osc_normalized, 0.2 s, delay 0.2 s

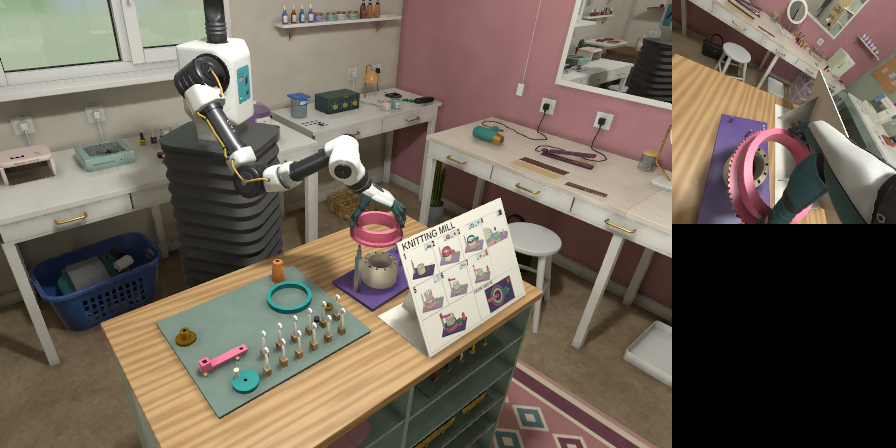R 577 -274 1022, -1 0 -100, 87 49 0, 96, tips 15 -22 118, 21 114 119, 4 114 121, -12 111 120, -27 105 102. Base. Camera 749 -1390 1672, -22 84 -51, 96 26 2

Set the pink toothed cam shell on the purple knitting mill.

[0.009, 0.023, -0.205, 0.000, 0.000, 0.000, -1.00, 0.000, 0.000, 0.000, 0.000, 0.000, 0.000, 0.000, 0.000, 0.000, 0.000, 0.000, 0.000, 0.000, 0.000, 0.000, 0.000, 0.000, 0.000]
